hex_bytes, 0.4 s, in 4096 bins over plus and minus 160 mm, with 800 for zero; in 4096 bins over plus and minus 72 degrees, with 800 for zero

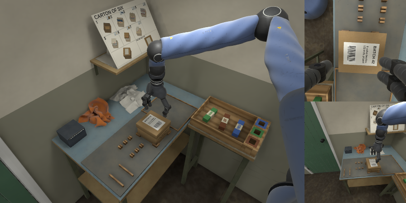R 21 765 793, 0 100 0, -78 0 62, 89, tips 0 -56 177, 15 55 178, -15 55 178. Base. Camera 988, 0 67 75, 100 0 0

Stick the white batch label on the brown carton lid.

8027EF7F88008008006938008008008008008008008008008008007FF
